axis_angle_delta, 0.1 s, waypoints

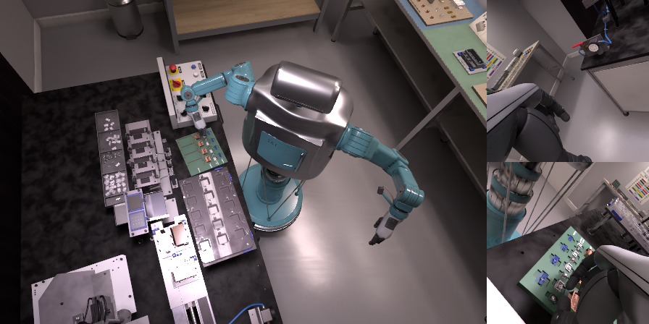R 70 -433 202, 0 0 -100, 61 79 0, 5, tips 18 32 106, 18 61 108, 6 44 69. L 265 465 424, 0 0 -100, -100 -1 0, 39, tips 15 -10 124, 15 -84 125, 6 -44 74. Base. Camera 798 84 1634, -42 -15 -89, -45 89 6

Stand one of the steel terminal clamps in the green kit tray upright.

right position: 1.8 -1.6 3.2; rotation: 0.39 0.92 0.03 0.6; gripper: 0.6; thumb: 0.0 0.0 0.0; index: 0.0 0.1 0.0; middle: 0.0 0.0 0.4
left position: 0.1 0.0 0.1; rotation: 0.27 0.96 -0.12 0.1; gripper: 3.8; thumb: 0.0 0.0 0.0; index: 0.0 0.1 0.0; middle: 0.0 0.0 0.0
base: 0.0 0.0 0.0
